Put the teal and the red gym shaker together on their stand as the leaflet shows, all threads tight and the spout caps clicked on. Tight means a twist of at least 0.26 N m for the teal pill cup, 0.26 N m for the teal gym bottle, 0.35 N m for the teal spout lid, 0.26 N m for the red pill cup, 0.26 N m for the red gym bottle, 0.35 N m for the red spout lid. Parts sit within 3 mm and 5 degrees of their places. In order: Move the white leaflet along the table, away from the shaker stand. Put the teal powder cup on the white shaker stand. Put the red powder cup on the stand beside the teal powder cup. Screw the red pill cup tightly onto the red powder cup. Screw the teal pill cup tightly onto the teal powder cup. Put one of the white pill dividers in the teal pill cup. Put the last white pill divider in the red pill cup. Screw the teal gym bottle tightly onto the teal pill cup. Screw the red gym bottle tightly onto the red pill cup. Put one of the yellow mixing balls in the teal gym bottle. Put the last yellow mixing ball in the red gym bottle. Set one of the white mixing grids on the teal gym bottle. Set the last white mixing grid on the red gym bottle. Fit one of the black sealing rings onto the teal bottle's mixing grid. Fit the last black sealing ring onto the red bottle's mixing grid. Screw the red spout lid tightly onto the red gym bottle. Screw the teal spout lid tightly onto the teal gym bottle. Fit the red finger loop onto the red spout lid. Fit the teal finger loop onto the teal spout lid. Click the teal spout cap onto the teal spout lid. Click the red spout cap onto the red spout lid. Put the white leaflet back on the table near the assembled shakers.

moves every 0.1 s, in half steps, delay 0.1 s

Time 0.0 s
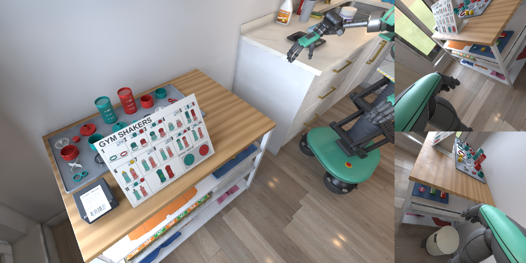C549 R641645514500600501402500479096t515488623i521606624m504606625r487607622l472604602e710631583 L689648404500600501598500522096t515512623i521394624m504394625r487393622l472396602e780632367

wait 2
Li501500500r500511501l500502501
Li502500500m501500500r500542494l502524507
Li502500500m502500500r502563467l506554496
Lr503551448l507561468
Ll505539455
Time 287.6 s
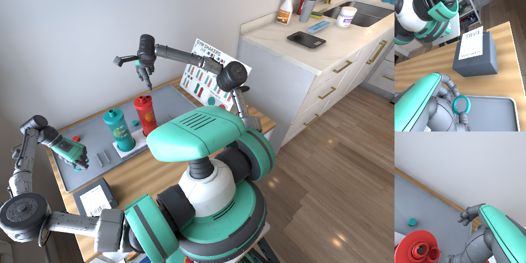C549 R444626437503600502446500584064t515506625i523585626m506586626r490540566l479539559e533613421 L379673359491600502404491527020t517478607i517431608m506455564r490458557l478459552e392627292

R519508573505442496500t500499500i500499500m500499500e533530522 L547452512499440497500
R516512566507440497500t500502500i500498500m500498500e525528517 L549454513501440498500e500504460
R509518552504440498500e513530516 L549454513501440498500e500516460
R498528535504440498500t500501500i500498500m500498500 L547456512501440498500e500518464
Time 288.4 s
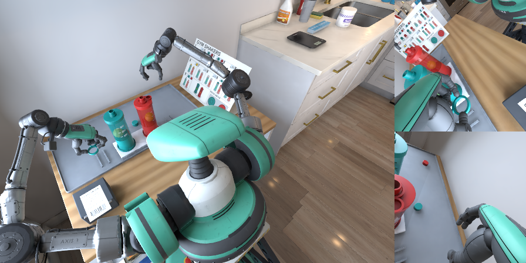C549 R445636458502599512401500511049t515515624i523578625m506579625r490540566l479539559e538627429 L400653365492600495420491441020t517478607i517431608m506455564r490458557l478459552e393629277

R460564466504442501500t500498500r500500501 L547456512500438500500e504496491
R458562465505442503500 L546454514500440500500e503492499
R458562465503444502500 L544456517501440498500e501492510
R459560464503444502500 L541458518501440498500e503482514
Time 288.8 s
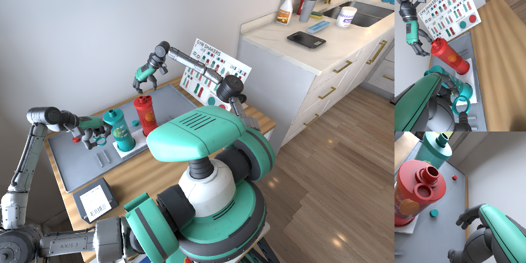C549 R436649451495599516406500467049t515515624i523578626m506578626r490540566l479539560e532635430 L410643368495600492454491412020t517478607i517431608m506455564r490458557l478459552e393629275

R458562465505442503500 L533462522499440497500e504474527
R460560466504442505500 L526464529498438499500e505470537
R462564467502442504500 L513472538500438500500e502476547
R462562470504444505500 L504478545500438500500e506472549
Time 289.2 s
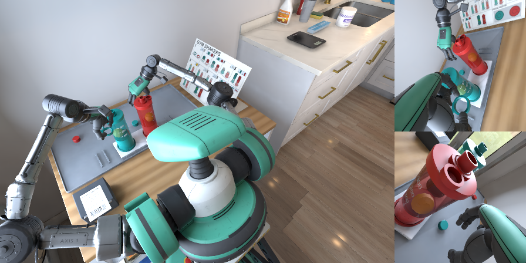C549 R427661444487598515424500435049t515515624i523578626m506579626r490540566l479539560e521642428 L417635372499600491492491401020t517478607i517431608m506455564r490458557l478459552e394624281

R465560472504452505500 L493484551500440500500e513462549
R470558476502462504500 L488486554500440500500e519458551
R479544481501476503500 L484490557500440500500e523460556
R488530490500488500500 L481498557500440500500e525464557
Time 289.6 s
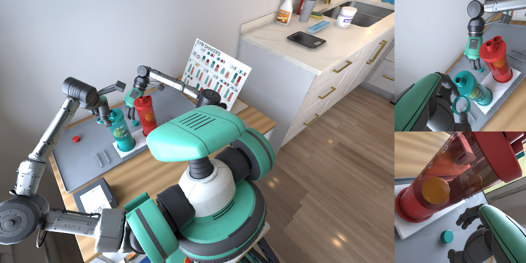C549 R418676437478597510457500409049t515515624i523578626m506579626r490540566l479539560e509647422 L417630384504600492543491410020t517478607i517431608m506455564r490458557l478459552e397616292

R495514497 L482502553500446500500
L485506545500456500500
L487510534500470500500
L488510526502484501500
